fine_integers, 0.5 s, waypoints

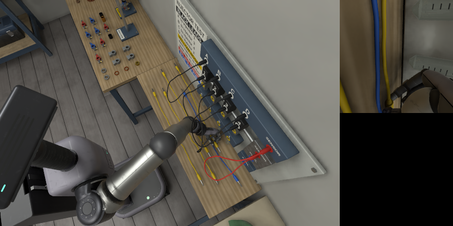R 585 -100 811, -2 -67 -74, 100 -3 0, 5, tips 10 26 105, 13 51 106, 5 36 62, -8 33 55. Base. Camera 342 -255 1819, 10 38 -92, 89 -44 -8
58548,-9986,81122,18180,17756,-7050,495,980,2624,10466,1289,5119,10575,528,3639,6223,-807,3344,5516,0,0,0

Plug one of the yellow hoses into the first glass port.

58535,-10283,80752,18177,17773,-7028,0,1380,4568,9953,1610,3253,9970,527,3641,5925,-807,3343,5316,3,-5,0
